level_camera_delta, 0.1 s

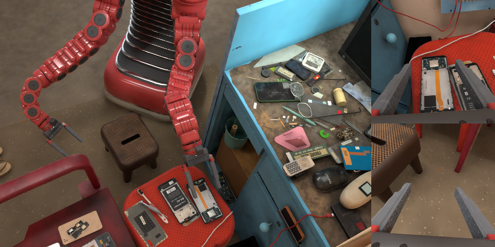R -358 1530 791, 70 60 -39, -53 6 -85, 80. L 182 1214 488, 36 55 -75, -90 0 -43, 80. Camera 1534, 8 85 52, 100 -9 0

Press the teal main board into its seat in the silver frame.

R500500500500500500500 L497492506501500500501
